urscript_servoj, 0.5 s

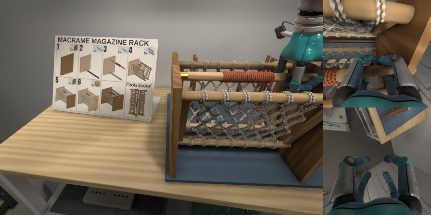R joints 89 82 -64 139 93 -84 119, 361 -251 401, 34 3 -94, 72 -65 25, 45, tips 0 -29 123, 29 0 123, 0 29 123, -29 0 123. L joints 80 11 -65 44 -105 74 41, 595 3 212, 16 -16 -97, 98 -9 17, 0, tips 0 6 118, 4 0 117, 0 -6 118, -4 0 119. Torso joints 567. Base. Head 37 34. Camera 147 53 379, 66 50 -56, 60 -80 0
servoj([1.5578, 1.4284, -1.1218, 2.4302, 1.6288, -1.4624, 2.0761]) # right
rq_move(164) # right
set_thumb([0.000, -0.029, 0.123]) # right
set_index([0.029, 0.000, 0.123]) # right
set_middle([0.000, 0.029, 0.123]) # right
set_ring([-0.029, 0.000, 0.123]) # right
servoj([1.3955, 0.1833, -1.1411, 0.7733, -1.8244, 1.2956, 0.7183]) # left
rq_move(255) # left
set_thumb([0.000, 0.006, 0.118]) # left
set_index([0.004, 0.000, 0.117]) # left
set_middle([0.000, -0.006, 0.118]) # left
set_ring([-0.004, 0.000, 0.119]) # left
set_torso([0.567])
set_base([0.000, 0.000, 0.0000])
set_head([0.6463, 0.5942])

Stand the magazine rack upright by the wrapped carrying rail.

rq_move(163) # right
set_index([0.030, 0.000, 0.123]) # right
set_ring([-0.030, 0.000, 0.123]) # right
servoj([1.3723, 0.2228, -1.1461, 0.8482, -1.8328, 1.2901, 0.7493]) # left
rq_move(188) # left
set_thumb([0.000, 0.030, 0.123]) # left
set_index([0.029, 0.000, 0.123]) # left
set_middle([0.000, -0.029, 0.122]) # left
set_ring([-0.029, 0.000, 0.122]) # left
